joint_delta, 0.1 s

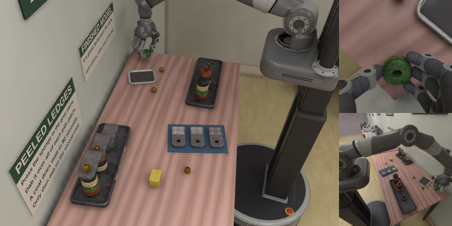R joints 4 71 -13 57 -1 62 -94, 764 -133 58, 1 0 -100, 53 85 1, 48, tips 0 -34 175, 30 27 176, 0 37 179, -30 27 177. Torso joints 912. Base. Camera 183 1253 1027, 22 -69 -69, -95 -32 2

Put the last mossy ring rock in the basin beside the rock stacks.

R493423505643517425526485t500508498i500500500m500487497r500500499 B500500500
